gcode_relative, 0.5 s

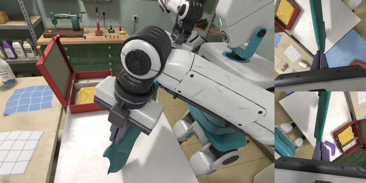R 333 -88 344, 17 -14 -98, 75 -62 22, 3. L 573 204 344, 17 -14 -98, -75 62 -22, 4. Base. Camera 592 423 681, -22 -74 -63, -97 23 7

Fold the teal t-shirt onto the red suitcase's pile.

T1 G91 G1 X18.9 Y-15.5 Z-22.4 A-1.4 B-1.9 C-0.2 S0.0
T2 G91 G1 X19.2 Y-16.2 Z-22.5 A-1.2 B-1.7 C0.2 S0.0
